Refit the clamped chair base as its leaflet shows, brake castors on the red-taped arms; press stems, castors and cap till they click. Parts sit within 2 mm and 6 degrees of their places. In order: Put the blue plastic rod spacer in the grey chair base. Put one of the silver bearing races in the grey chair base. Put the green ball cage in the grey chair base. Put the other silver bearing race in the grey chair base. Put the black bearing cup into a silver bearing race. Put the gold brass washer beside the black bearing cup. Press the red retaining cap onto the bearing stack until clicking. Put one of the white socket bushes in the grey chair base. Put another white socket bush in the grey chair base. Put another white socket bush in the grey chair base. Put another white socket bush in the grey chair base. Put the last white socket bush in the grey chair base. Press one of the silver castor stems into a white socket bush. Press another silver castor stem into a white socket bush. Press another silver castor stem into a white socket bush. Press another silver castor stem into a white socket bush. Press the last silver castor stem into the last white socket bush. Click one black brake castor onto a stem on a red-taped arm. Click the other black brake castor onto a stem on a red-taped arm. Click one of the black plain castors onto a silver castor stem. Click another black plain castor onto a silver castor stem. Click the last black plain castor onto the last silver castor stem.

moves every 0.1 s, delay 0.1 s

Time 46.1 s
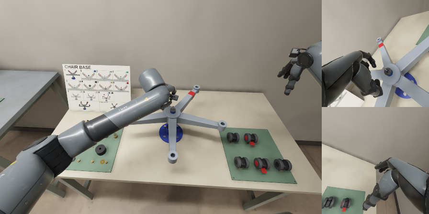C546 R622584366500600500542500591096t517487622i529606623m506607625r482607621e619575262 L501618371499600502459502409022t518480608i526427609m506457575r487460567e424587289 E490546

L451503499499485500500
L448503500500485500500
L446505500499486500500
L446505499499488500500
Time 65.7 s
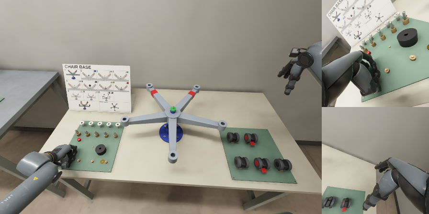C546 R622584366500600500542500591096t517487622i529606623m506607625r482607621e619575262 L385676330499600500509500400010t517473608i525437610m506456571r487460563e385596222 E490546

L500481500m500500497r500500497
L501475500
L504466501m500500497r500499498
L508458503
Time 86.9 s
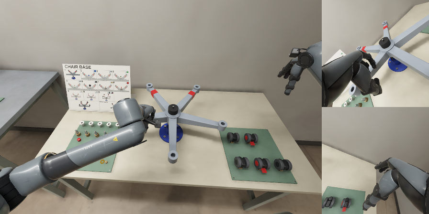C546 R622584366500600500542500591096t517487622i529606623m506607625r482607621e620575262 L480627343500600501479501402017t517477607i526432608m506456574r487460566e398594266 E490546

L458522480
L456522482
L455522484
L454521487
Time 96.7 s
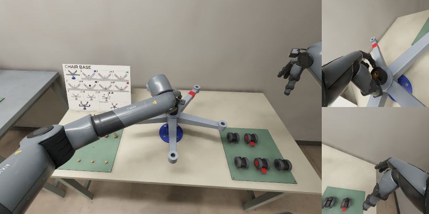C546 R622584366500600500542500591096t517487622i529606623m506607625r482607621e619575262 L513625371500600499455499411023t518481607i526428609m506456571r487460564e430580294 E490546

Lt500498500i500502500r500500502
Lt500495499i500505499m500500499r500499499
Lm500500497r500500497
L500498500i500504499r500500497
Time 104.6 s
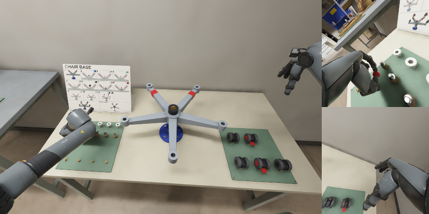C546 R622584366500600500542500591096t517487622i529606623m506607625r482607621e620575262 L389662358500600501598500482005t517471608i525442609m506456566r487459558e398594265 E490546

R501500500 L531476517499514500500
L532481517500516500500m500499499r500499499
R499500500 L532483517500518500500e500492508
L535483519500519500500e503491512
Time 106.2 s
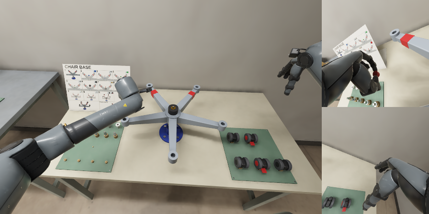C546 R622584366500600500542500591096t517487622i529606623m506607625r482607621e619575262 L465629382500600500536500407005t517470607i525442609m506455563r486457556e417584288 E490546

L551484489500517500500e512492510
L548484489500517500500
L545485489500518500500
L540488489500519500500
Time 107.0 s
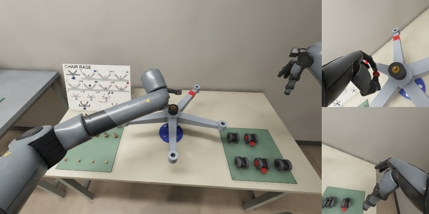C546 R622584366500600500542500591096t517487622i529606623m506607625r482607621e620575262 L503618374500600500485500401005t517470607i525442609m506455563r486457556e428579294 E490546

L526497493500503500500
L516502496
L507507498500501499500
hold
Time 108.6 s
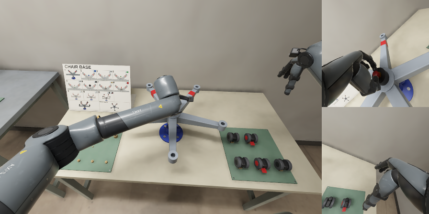C546 R622584366500600500542500591096t517487622i529606623m506607625r482607621e619575262 L512624372501600500480500402005t517470607i525442609m506455563r486457556e433581294 E490546

hold
L500503500t501495498i499507497m500500501r500500501
L500505499t502489496i499512494m500500502r500501502
L500508499t503482492i499517489
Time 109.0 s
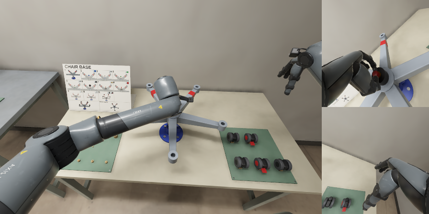C546 R622584366500600500542500591096t517487622i529606623m506607625r482607621e619575262 L512624372501600500480501402005t517470607i525442608m506455564r486457556e433581294 E490546

L499511500500500500500i499518489m500500501
L499510500t504481492m500500499r500499499
hold
L499505500
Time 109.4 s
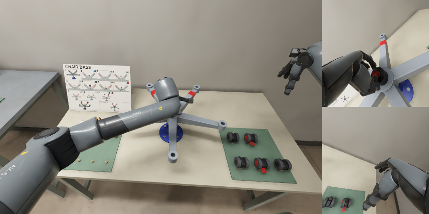C546 R622584366500600501542500591096t517487622i529606623m506607625r482607621e620575262 L512625372501600502480502402004t516469606i525442608m506455565r486457557e433582295 E490546

L499501500
L499498500
L499496499
L499496500
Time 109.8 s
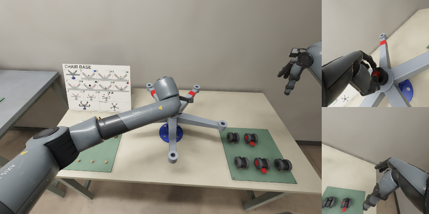C546 R622584366500600500542500591096t517487622i529606623m506607625r482607621e619575262 L512624371501600501480501402004t516469607i525442609m506455564r486457557e432581294 E490546

L499496500
hold
Li499519487m500500499
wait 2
Lt502491496i499510494
Lt500499500i500501500m500500501
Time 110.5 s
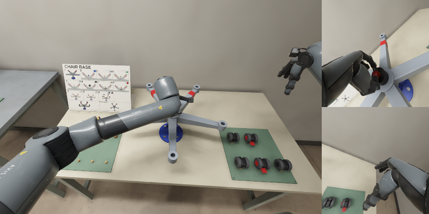C546 R621584366500600500542500591096t517487622i529606623m506607625r482607621e619575262 L512624371501600501480501402004t516469607i525442610m506455563r486457557e432581294 E490546

Lt500501500i500499500
Lt500501500i500498500
Lt500502499i500498499
Lt500503499i500498499
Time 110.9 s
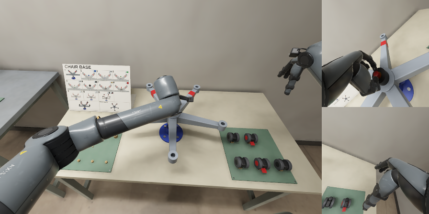C546 R622584366500600500542500591096t517487622i529606623m506607625r482607621e619575262 L512623371501600501480501402007t516471608i525440610m506455564r486457557e432581294 E490546

Lt501508499i501490499m500501504r500501504
R501500499 L501500500t501509500i501488499m500500506r500501505
Lt501506501m500500506r500501505
Li500496500m500500506r500501505
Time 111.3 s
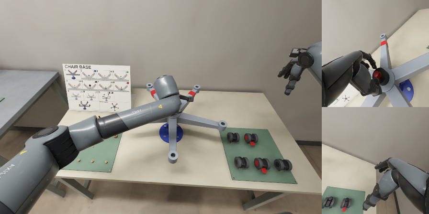C546 R622584366500600500542500591096t517487622i529606623m506607625r482607621e619575261 L512623372501600501480501402021t517480607i526429609m506456569r487458561e433581294 E490546

L500500499m500500505r500501504
Lr500501504
Lm500500502
Lr500501502
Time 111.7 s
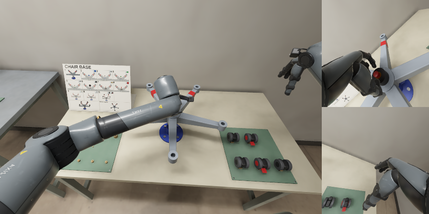C546 R622584366500600500542500591096t517487622i529606623m506607625r482607621e619575261 L512623371501600501480501402022t517480608i526428609m506456574r487459566e433581294 E490546

hold
hold
L500495500
L500488500
R499500501 L497485501
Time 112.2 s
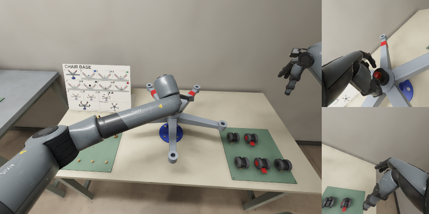C546 R622584366500600500542500591096t517487622i529606623m506607625r482607621e620575261 L512621371501600501480501402022t517480608i526428609m506456574r487460567e433580295 E490546

L494487502500501500500
L487493505500502500500e490493501
L477499510500503500500
L466505515500505500500
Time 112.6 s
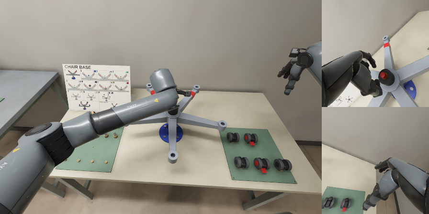C546 R622584366500600500542500591096t517487622i529606623m506607625r482607621e619575262 L506618374501600501478501403022t517480608i526428609m506456574r487460567e428578295 E490546

L457511519500508500500
L452514520500509500500
L450516518499508500500
R500499499 L449515515500508500500
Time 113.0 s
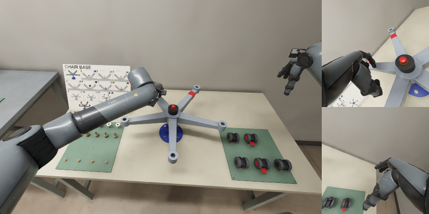C546 R622584366500600500542500591096t517487622i529606623m506607625r482607621e620575262 L487623382501600500466500406022t517480608i526428609m506456574r487460567e418578291 E490546

L449515511500508500500
L447516506500507500500e475497489
L447516502500507500500e474496487
L447517497500508500500
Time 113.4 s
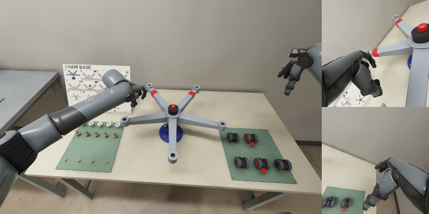C546 R622584366500600500542500591096t517487622i529606623m506607625r482607621e619575262 L464630385501600500455500411022t517480608i526428609m506456574r487460567e407577286 E490546

L447517493500508500500
L451522491500508501500
L456530491500509501500
R501500500 L465538493499510500500
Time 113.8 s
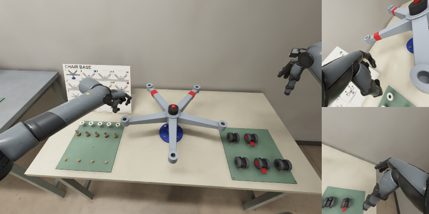C546 R622584366500600500542500591096t517487622i529606623m506607625r482607621e620575262 L443640382500600501444501417022t517480608i526428609m506456574r487460567e398578280 E490546

L474545495499509500500
L484545497500507501500
L491540498500505501500
L496530499500504501500
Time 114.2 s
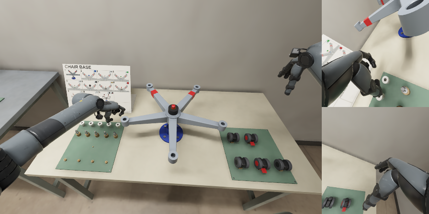C546 R622584366500600500542500591096t517487622i529606623m506607625r482607621e620575261 L435659380500600500435500424022t517480608i526428609m506456574r487460567e403584280 E490546

L499520499
R499500500 L500511500
L499505500
hold
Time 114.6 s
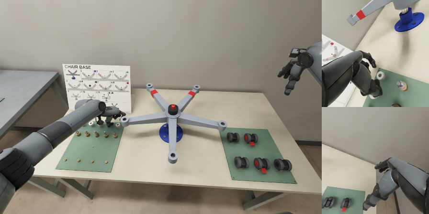C546 R622584366500600500542500591096t517487622i529606623m506607625r482607621e619575262 L434665380500600500433500425022t517480608i526428609m506456574r487460567e407586281 E490546

hold
hold
hold
L502503499500501499500
L503508499
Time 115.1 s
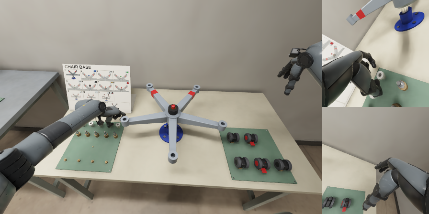C546 R622584366500600500542500591096t517487622i529606623m506607625r482607621e619575262 L434666380500600500433500426022t517480608i526428609m506456574r487460567e407586281 E490546

L502511499
L501512500
L501511500
L500507500
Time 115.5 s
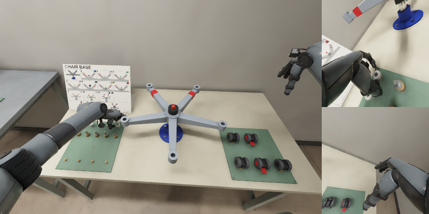C546 R622584366500600500542500591096t517487622i529606623m506607625r482607621e619575262 L435671379501600500433500426022t517480608i526428609m506456574r487460567e410588282 E490546

L500503500
hold
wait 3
Lt500495499i499505500
hold
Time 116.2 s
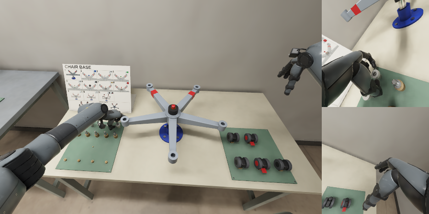C546 R622584366500600500542500591096t517487622i529606623m506607625r482607621e619575262 L435671379500600500433500426021t517479608i526429609m506456574r487460567e411588282 E490546

hold
Lt500497500i499505500
Li499505500
Li499505500
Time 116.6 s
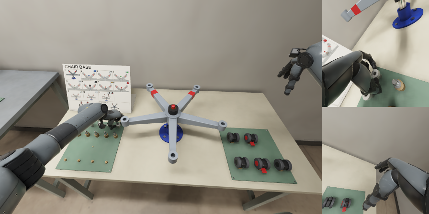C546 R622584366500600500542500591096t517487622i529606623m506607625r482607621e619575262 L435671379500600500433500426012t517474608i526435609m506456574r487460567e411588282 E490546

Lt500502500i500501500
Lt501499499i500502499r500500499
Lt501496499i500503498m500500497r500500497
Lt501494498i500505497
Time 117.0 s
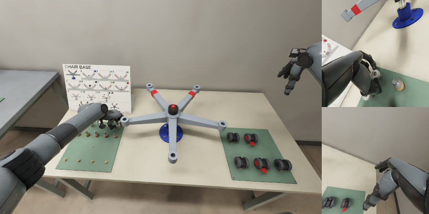C546 R622584366500600500542500591096t517487622i529606623m506607625r482607621e619575262 L435671379500600500433500426012t517475607i525437609m506456574r487460566e411588282 E490546

Lm500500497r500500497
Lt500494498i499507497m500500497r500500497
L500496500t500496499i499506498m500500497r500500497
L500490500t500498500i500504499m500500497r500500497
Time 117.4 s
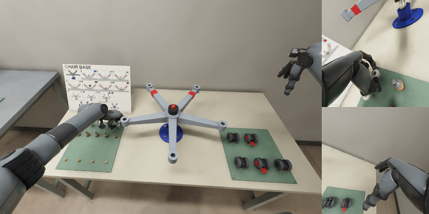C546 R622584366500600500542500591096t517487622i529606623m506607625r482607621e619575262 L435671379500600500433500426010t517473607i525436609m506456570r487460562e411588282 E490546

L500482499501501500500t501499500m500500497r500500497
L501474499500503500500r500499498e484489497
L500465499500505500500e482484498
L502455499500506500500t500499499r500499500e481481498
